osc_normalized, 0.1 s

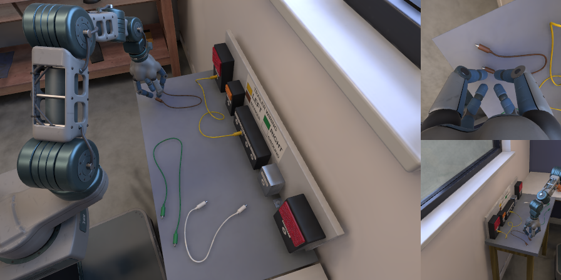R 494 393 864, 12 -7 -99, 25 -96 9, 26, tips 0 -23 158, 23 0 157, 0 22 157, -23 0 157. Base. Camera 410 -312 1556, 23 49 -84, 91 -41 0

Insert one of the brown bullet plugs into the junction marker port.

[-0.017, -0.010, -0.017, 0.037, 0.045, -0.177, 0.67, 0.000, 0.000, 0.000, 0.000, 0.000, 0.000, 0.000, 0.000, 0.000, 0.000, 0.000, 0.000, 0.000, 0.000, 0.000]
